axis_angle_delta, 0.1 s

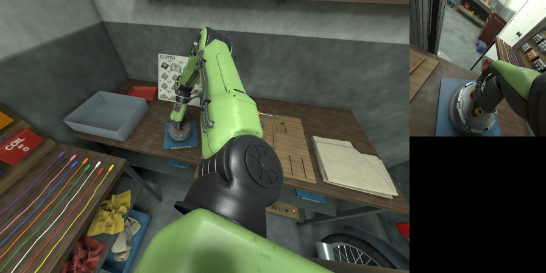R 391 -468 95, -1 0 -100, 4 100 0, 0, tips 18 41 104, 21 53 108, 7 44 69, -10 41 62. Base. Head -66 52. Camera 79 -68 645, 25 -56 -79, -91 -41 0

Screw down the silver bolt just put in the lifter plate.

position: 0.2 -0.2 0.0; rotation: -0.63 -0.65 -0.43 0.1; thumb: 0.2 0.0 0.0; index: -0.2 -0.3 -0.2; middle: 0.0 0.0 -0.1; ring: 0.0 0.0 0.0
base: 0.0 0.0 0.0
